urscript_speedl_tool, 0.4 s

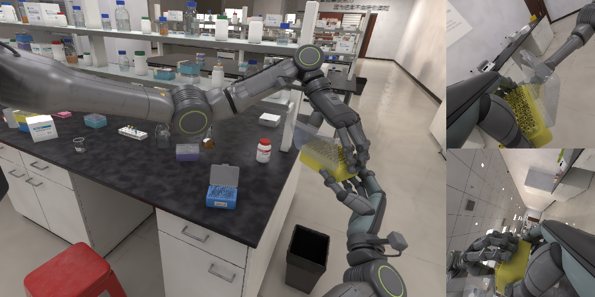R 296 307 491, -44 -39 81, 88 -1 47, 80, tips 18 8 148, 25 106 149, 5 106 149, -15 100 145, -33 102 130. L 271 291 523, 6 99 -12, -46 14 88, 114, tips 17 18 145, 25 -131 145, 5 -127 147, -16 -128 144, -33 -120 124. Camera 669, 2 47 88, 100 -4 0

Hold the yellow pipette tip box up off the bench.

speedl(in_tool([0.000, 0.000, 0.000, 0.00, 0.00, 0.00]), a=5) # right
rq_move(109) # right
set_thumb([0.000, -0.005, 0.000]) # right
set_index([-0.002, 0.005, 0.000]) # right
set_middle([0.000, 0.003, 0.000]) # right
set_ring([0.000, 0.000, 0.000]) # right
set_little([0.000, 0.000, 0.000]) # right
speedl(in_tool([0.010, -0.012, -0.101, 0.00, 0.00, 0.00]), a=5) # left
rq_move(0) # left
set_thumb([0.001, 0.036, -0.020]) # left
set_index([0.000, -0.021, -0.014]) # left
set_middle([0.000, -0.028, -0.017]) # left
set_ring([0.002, -0.023, -0.016]) # left
set_little([0.001, -0.026, -0.018]) # left
